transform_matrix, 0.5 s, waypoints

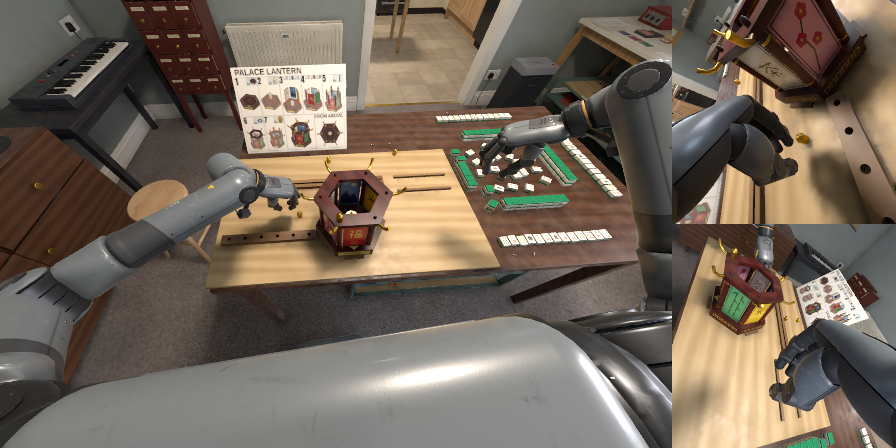R 452 -443 268, 1 0 -100, 57 82 1, 20, tips 17 29 124, 25 65 125, 6 65 125, -13 41 66. L 558 87 87, 18 8 -98, -24 97 4, 17, tips 16 -30 124, 25 -63 125, 6 -64 124, -13 -40 66. Base. Head -8 58. Camera 119 -10 646, 53 -8 -84, -14 -99 0
right matrix: -0.820 0.572 0.012 0.452 0.572 0.820 -0.002 -0.443 -0.011 0.006 -1.000 0.268; gripper: 0.020; thumb: 0.017 0.029 0.124; index: 0.025 0.065 0.125; middle: 0.006 0.065 0.125; ring: -0.013 0.041 0.066
left matrix: -0.956 -0.236 0.175 0.558 -0.225 0.971 0.080 0.087 -0.189 0.037 -0.981 0.087; gripper: 0.017; thumb: 0.016 -0.030 0.124; index: 0.025 -0.063 0.125; middle: 0.006 -0.064 0.124; ring: -0.013 -0.040 0.066
base: 0.000 0.000 0.000
head: -0.145 1.006

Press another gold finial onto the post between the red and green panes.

right matrix: -0.827 0.562 0.016 0.453 0.562 0.827 0.002 -0.442 -0.012 0.011 -1.000 0.268; gripper: 0.019; middle: 0.006 0.064 0.125
left matrix: -0.953 -0.239 0.184 0.560 -0.229 0.971 0.074 0.048 -0.197 0.029 -0.980 0.079; gripper: 0.016; thumb: 0.016 -0.031 0.123; middle: 0.006 -0.063 0.124; ring: -0.013 -0.040 0.065
